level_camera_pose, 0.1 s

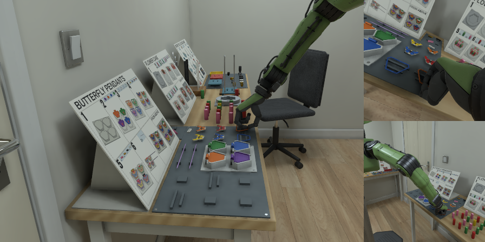R 221 418 1078, 1 98 -20, -98 5 20, 0, tips 18 38 106, 19 53 107, 6 43 73, -10 40 65. Base. Camera 421, -2 32 95, 100 6 0
R555605519501598480402505520000t500500500i500500500m500500500r500500500 B500500500

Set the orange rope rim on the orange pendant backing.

R556605519t501506497i500496498m500500497r500500497
